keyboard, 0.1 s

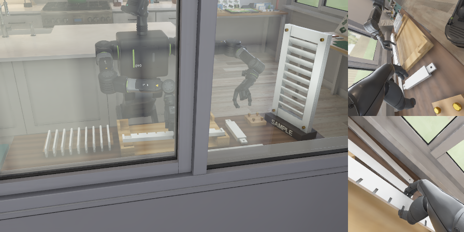R 13 793 1404, -5 100 4, 22 5 -97, 37, tips 15 21 124, 23 73 125, 6 73 125, -10 43 56, -22 42 51. L 383 744 1638, 16 91 -39, 92 0 39, 61, tips 15 -9 124, 24 -85 126, 6 -85 125, -10 -40 66, -22 -39 60. Base. Camera 1653, 1 45 89, 100 -1 0

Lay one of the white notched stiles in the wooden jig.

R> d2 f3 w1 x15 thumb -1 0 0 index 0 1 1
